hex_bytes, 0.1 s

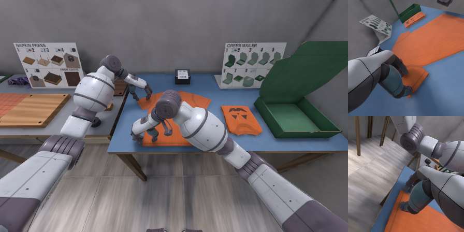R -134 516 280, 0 100 -1, -100 0 0, 42, tips 22 27 153, 30 89 155, 6 90 154. L -210 514 585, 0 100 -1, -98 0 -18, 43, tips 21 -26 153, 30 -90 154, 6 -90 154. Base. Head 0 50. Camera 1351, 0 77 64, 100 0 0

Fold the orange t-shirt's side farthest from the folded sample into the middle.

80080180F800800800A6080080080080080080080080080080080180F800800800A42800800800800800800800800800800800800800800
